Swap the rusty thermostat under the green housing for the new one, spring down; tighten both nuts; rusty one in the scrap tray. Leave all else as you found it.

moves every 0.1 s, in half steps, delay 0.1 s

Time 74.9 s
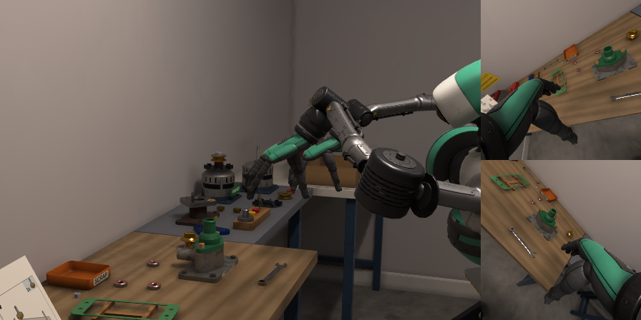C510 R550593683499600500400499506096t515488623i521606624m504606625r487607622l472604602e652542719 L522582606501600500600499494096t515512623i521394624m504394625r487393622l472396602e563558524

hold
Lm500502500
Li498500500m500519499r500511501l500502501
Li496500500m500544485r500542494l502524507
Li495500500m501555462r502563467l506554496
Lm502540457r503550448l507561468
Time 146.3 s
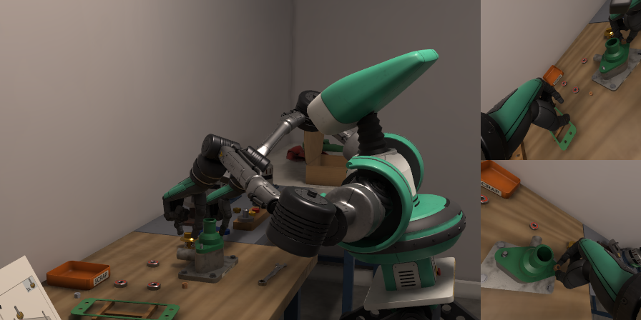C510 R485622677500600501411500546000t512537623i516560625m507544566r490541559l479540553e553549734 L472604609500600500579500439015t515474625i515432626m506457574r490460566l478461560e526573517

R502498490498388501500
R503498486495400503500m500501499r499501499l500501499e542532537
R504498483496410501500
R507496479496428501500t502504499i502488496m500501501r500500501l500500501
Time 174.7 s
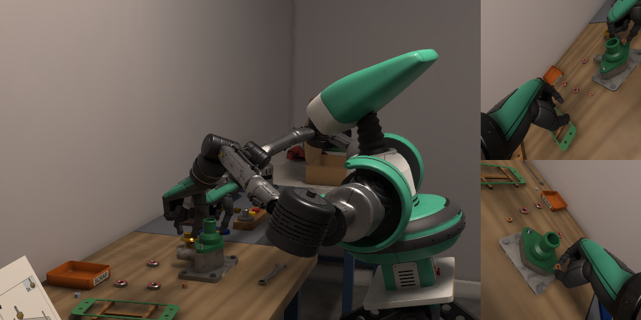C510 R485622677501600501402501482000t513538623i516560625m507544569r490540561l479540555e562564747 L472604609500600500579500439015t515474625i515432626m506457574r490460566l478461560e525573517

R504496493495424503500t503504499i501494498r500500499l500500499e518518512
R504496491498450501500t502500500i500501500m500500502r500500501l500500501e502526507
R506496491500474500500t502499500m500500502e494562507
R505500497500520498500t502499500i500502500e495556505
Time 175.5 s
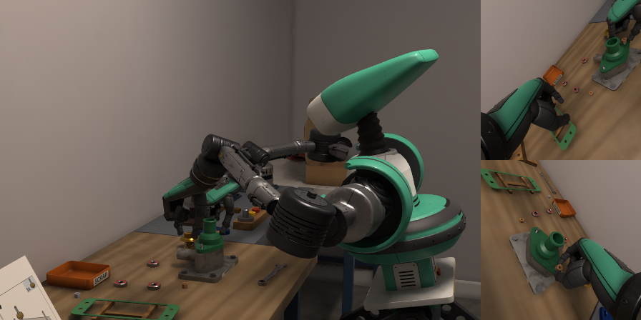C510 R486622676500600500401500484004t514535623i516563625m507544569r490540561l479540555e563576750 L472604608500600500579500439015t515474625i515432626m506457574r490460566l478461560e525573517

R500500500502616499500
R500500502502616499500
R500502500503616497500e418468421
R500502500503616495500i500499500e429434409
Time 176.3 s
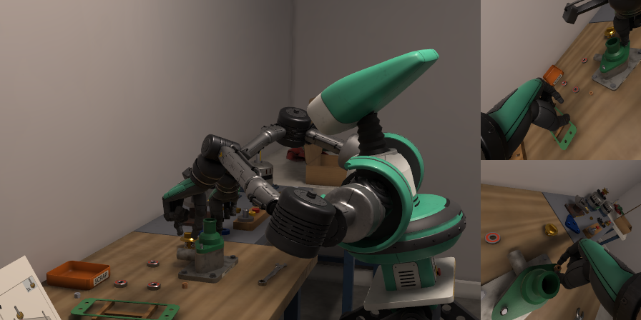C510 R486622676500600500484500599005t514532624i516561625m506544573r490540565l479539558e538559722 L472604608500600500579500439015t515474625i515432626m506457574r490460566l478461560e525573517

R500498500500438500500t501505499i500497499e535452519
R502500500500398502500t501510498i501493498m500500497r500500498l500500498
R504498499498386501500t501512496i502490496r500500497l501500497
R502498499498384501500t501512496i502489496m500500497
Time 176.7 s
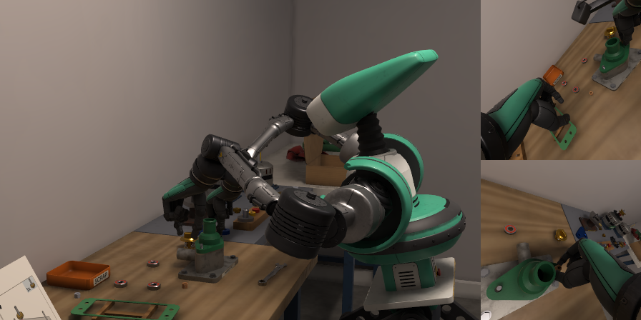C510 R485622676500600500442500582002t516535624i516559625m506544573r490540565l478539559e543551724 L472604608500600500579500439015t515474625i515432626m506457574r490460566l478461560e525573517

R502498499498384501500t500510497m500500497r500500497l501501497
R503498497498384501500t500510497m500500497r500500497
R503498497498384501500m500500497l500500498
R503496497497392503500t500509497m500500497r500500497l500500498
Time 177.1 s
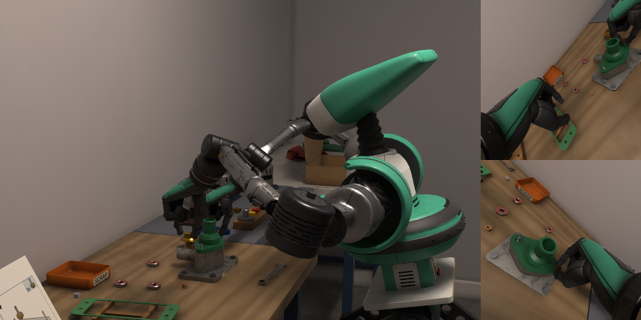C510 R485622677501600500401501512000t516536624i516560625m506544569r490540561l479540555e557556741 L472604609500600500579500439015t515474625i515432626m506457574r490460566l478461560e525573517

R503496497497402503500
R500496498497414503500t501507498i502491497m500500498e522528522
R500496498498440501500t501502499i500497499m500500501r500500501
R501496494498464501500t501500500i500501500l500500501e501522506
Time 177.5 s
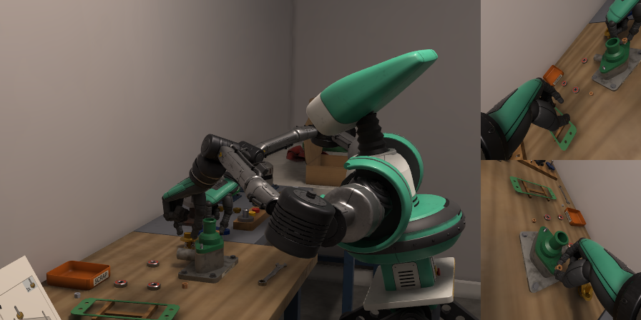C510 R485622676500600501415500447001t514536624i516560625m506544566r490540559l479540553e566564749 L472604609500600500579500439015t515474625i515432626m506457574r490460566l478461560e525573517

R502498490500476500500t501499500i500502500e491568510
R500500500500500500500t501499500i500502500e491592510
R498502510500546498500e499552506
R501502506500584498500e489510495
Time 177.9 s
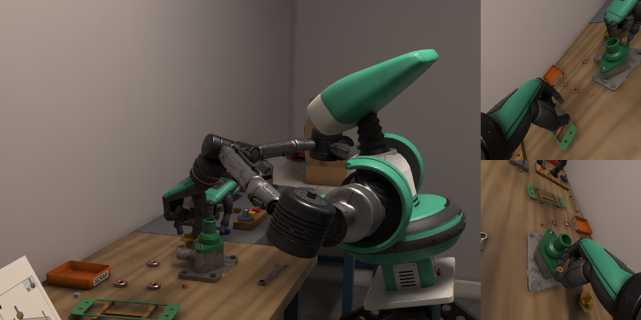C510 R486622676500600500419500441004t515534624i516562625m506544568r490540560l478540554e565575751 L472604608500600500579500439015t515474625i515432626m506457574r490460566l478461560e525573517

R502498500502604499500r500500501
R500500498502612499500t500499500
R498500501502616500500
R500502502502616499500i500498500
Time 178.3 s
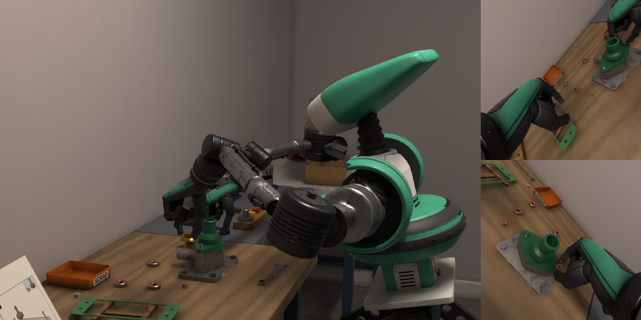C510 R486622676501600499401501513005t515534624i516563625m506544568r490540561l478540554e559575748 L472604608500600500579500439015t515474625i515432626m506457574r490460566l478461560e525573517

R500500502504616499500e415482428
R500500500505616497500i499499500e422452415
R500500500505616497500m500500501l500500501e438422409
R500498500504612499500t500501501i500497500m500499507r500500505l500499505e453416406
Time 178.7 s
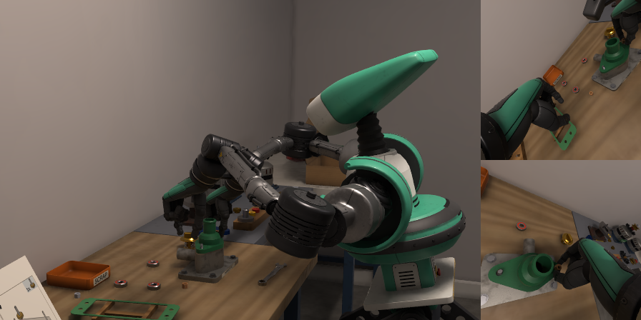C510 R486622676500600499443501582005t515533624i515562625m506544568r490540561l479540555e543570734 L472604609500600500579500439015t515474625i515432626m506457574r490460566l478461560e525573517

R500498502504584499500i500498499e472438429
R500498502502544499500t501506499i501493498m500500503r499500502l501500502e492454457
R500498502500478500500t501511496i502488496m500500497r500500497l501501498e518452494
R500498502500420502500i502490497r500500497
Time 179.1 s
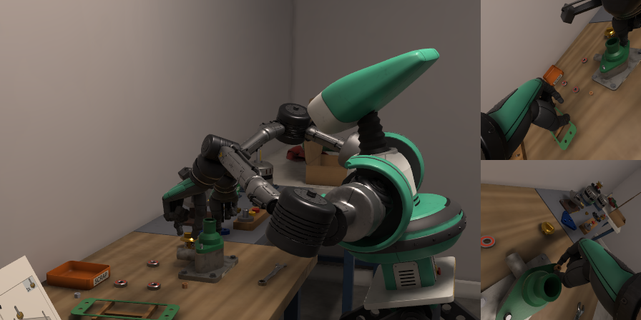C510 R486622676500600500486500599002t515534624i516559625m506543573r490540565l479539559e537557719 L472604608500600500579500439015t515474625i515432626m506457574r490460566l478461560e526573517

R502498500500392502500m500500497r500500497l501500497
R502498500498386501500t501510497i501490497m500500497r500500497l500500498
R502498499498384501500t501511497i501489497m500500497l500500498
R503498497498384501500i502489496m500500497r500500497l500500498
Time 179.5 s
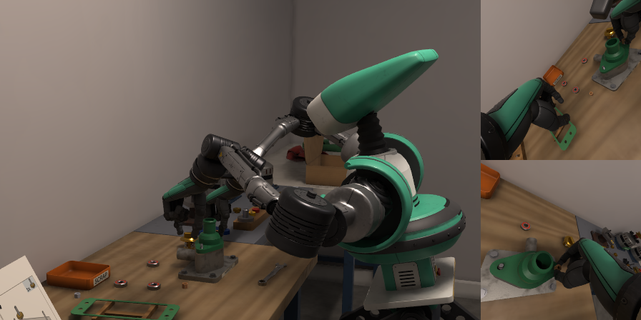C510 R485622677500600500421500561001t515535624i516559625m506543569r490540561l479540555e547553731 L472604609500600500579500439015t515474625i515432626m506457574r490460566l478461560e525573517

R503498497498386501500t501510497i502488496m500500497l500501498
R503498497498388501500m500500497r500501498l500501498
R503496497497396503500e554528540
R501496496497406503500t502508497m500501497r500501498l500501498
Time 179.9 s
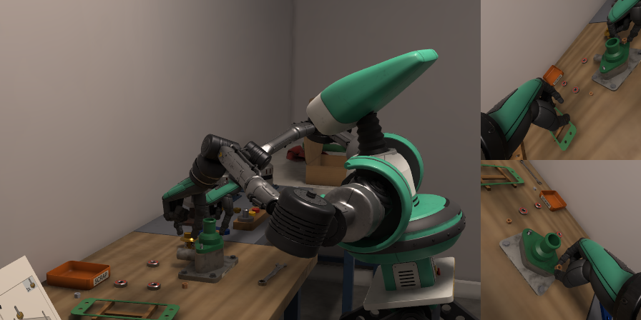C510 R485622677501600501401501484000t514537624i516560625m507544565r490541558l478541553e562560746 L472604609500600500579500439015t515474625i515432626m506457574r490460566l478461560e525573517

R500496498498424501500t501504499i501492498m500500499r500500499l500500499
R500496498498452501500t500501500i500499500m500500501r500500501l500500501
R502498492498470500500t501500500i500501500e492544506
R501498494500480500500t501500500i500502500r500500501e487586509
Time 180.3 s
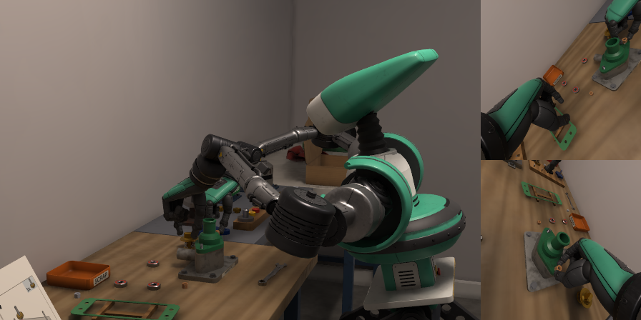C510 R485621676499600500420500440002t514534624i516560626m507544565r491541558l478541552e566564749 L472604608500600500579500439015t515474625i515432626m506457574r490460566l478461560e525573517

R501502504500490498500t501499500i500503500e492588508
Rt500500499
R500500502500500500500
hold
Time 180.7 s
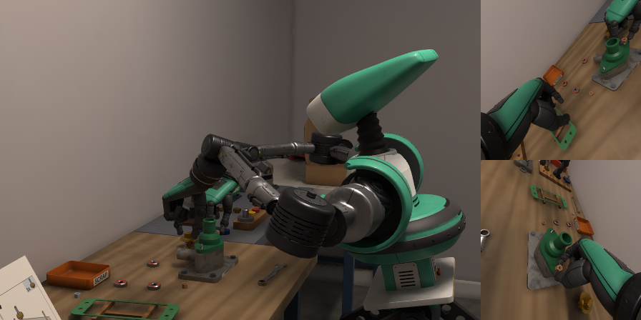C510 R486622676500600500424500435005t514534624i516563626m507544565r491541558l478541553e565578751 L472604609500600500579500439015t515474625i515432626m506457574r490460566l478461560e525573517

Rt500499501m500500502r500500502l501499502
R500500500500510500500t501498501r500499504l501499504
R500500500498524500500t501498501m500498504l500500503
R500500500500550498500m500498504r500498503l500500503
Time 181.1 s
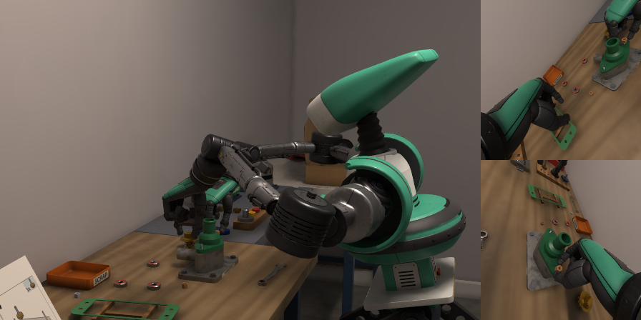C510 R485622676500600500421500439006t515532624i516563626m507544567r491540561l479540556e565578751 L472604608500600500579500439015t515474625i515432626m506457574r490460566l478461560e525573517

R502500500502576499500t500499500m500499504r500500502
R502500500502594499500t500499500r500500502
R500500500502604500500m500500502l500500501
R498500500502608500500m500501502r499500502
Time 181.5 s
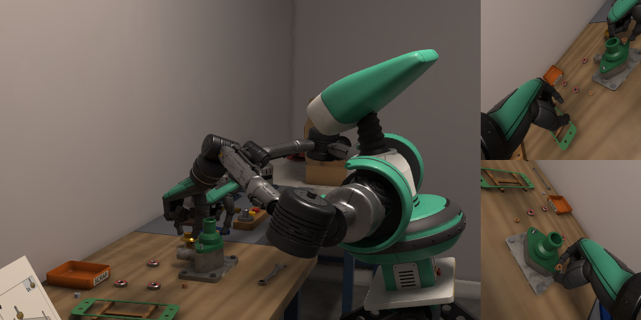C510 R486622676501600500400501491007t515531624i516564626m507542571r491539564l479540558e562575749 L472604608500600500579500439015t515474625i515432626m506457574r490460566l478461560e525573517

R500500500502608499500l500499501
R500500502502608499500r500501501e421478434
R500500500503608497500m499501501r500501501e426464424
R500500500503608497500l500500501e436438415
